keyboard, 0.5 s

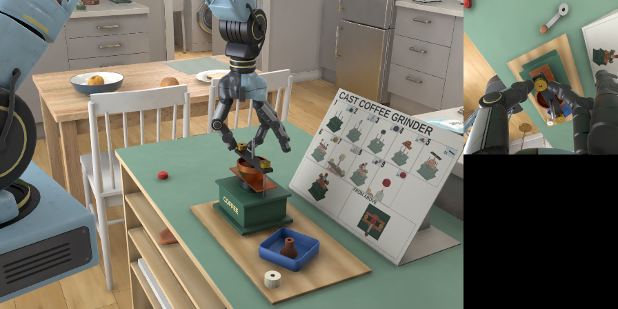R 26 475 1191, 0 100 0, 100 0 -3, 23, tips 0 -24 175, 30 106 171, 0 22 178, -30 105 171. Camera 1445, 0 39 92, 100 0 0

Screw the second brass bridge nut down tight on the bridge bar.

> w1 q54 z2 thumb 0 -1 0 index 0 13 -9 middle 0 1 0 ring 0 15 -10
